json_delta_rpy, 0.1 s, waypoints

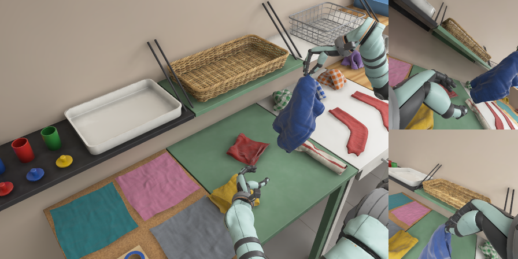R 501 -30 449, 3 50 -86, 99 8 8, 0, tips 13 32 105, 18 40 105, 7 40 106. L 426 223 207, 0 -99 -17, -100 1 0, 45, tips 13 -11 104, 18 -68 105, 3 -68 105. Base. Camera -71 796 1028, 64 -42 -65, -58 -81 -4

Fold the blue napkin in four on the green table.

{"right": {"position": {"x": -0.9, "y": -0.1, "z": 0.5}, "rotation": {"roll": -0.1, "pitch": -0.6, "yaw": 0.2}, "thumb": {"thumb_x": 1.8, "thumb_y": 22.3, "thumb_z": -8.9}, "index": {"index_x": -1.4, "index_y": -11.2, "index_z": -4.9}, "middle": {"middle_x": -2.4, "middle_y": -7.6, "middle_z": -4.3}}, "left": {"position": {"x": -0.8, "y": 0.0, "z": 0.3}, "grip": 0.56, "thumb": {"thumb_x": 0.0, "thumb_y": 0.1, "thumb_z": 0.0}, "index": {"index_x": 0.0, "index_y": -0.5, "index_z": 0.0}, "middle": {"middle_x": 0.0, "middle_y": -0.1, "middle_z": 0.0}}, "base": {"forward": 0.0, "left": 0.1, "turn_left": 0.0}}
